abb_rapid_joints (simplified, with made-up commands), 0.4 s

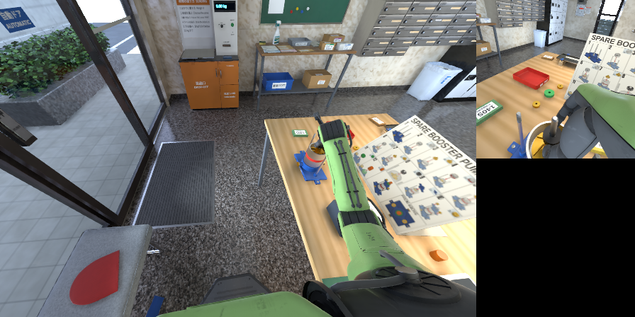R joints 28 34 93 -92 84, 596 -458 162, 43 5 -90, 11 -99 0, 19, tips 15 23 124, 16 70 125, 7 44 72, -10 41 64. Torso joints 719. Base. Head -8 48. Camera 128 -11 653, 66 -9 -74, -14 -99 0
MoveAbsJ [28.2,33.8,93.2,-91.7,84.0], v10, fine, tool0;
g_MoveTo 18.5;
Set_thumb [15.1,23.2,124.1];
Set_index [15.6,69.6,124.9];
Set_middle [6.5,43.7,71.8];
Set_ring [-9.7,40.7,64.2];
Set_torso [719.2];
Set_base [0.0,0.0,0.0];
Set_head [-8.1,48.0];

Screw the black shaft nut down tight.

MoveAbsJ [28.5,33.8,92.7,-91.3,83.5], v10, fine, tool0;
g_MoveTo 18.7;
Set_thumb [15.3,23.2,124.1];
Set_index [15.6,70.3,124.9];
Set_middle [5.8,43.9,73.3];
Set_ring [-9.8,40.7,65.5];
Set_base [-0.1,0.0,0.0];
Set_head [-8.3,48.1];
